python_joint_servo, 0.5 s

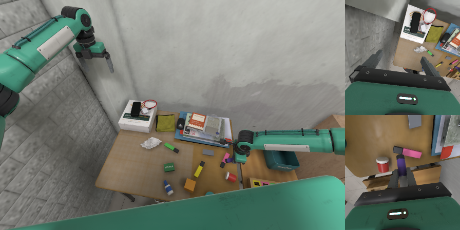R joints 58 67 -106 111 55 -58 -12, 387 -395 98, -2 -8 -100, 94 -35 1, 23. L joints 87 26 -75 56 79 -100 18, 773 246 474, 1 1 -100, -20 -98 -1, 110. Torso joints 812. Base. Head -8 50. Camera 132 -12 858, 63 -9 -77, -15 -99 0
right.servo_j([1.004, 1.176, -1.852, 1.931, 0.955, -1.014, -0.212])
right.gripper.move(0.023)
left.servo_j([1.526, 0.451, -1.304, 0.984, 1.385, -1.750, 0.306])
left.gripper.move(0.110)
torso.move(0.812)
base.move(0.000, 0.000, 0.000)
head.move(-0.146, 0.880)

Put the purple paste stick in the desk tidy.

right.servo_j([0.983, 1.275, -1.915, 1.951, 0.846, -1.291, -0.154])
right.gripper.move(0.014)
left.servo_j([1.526, 0.450, -1.304, 0.983, 1.384, -1.749, 0.306])
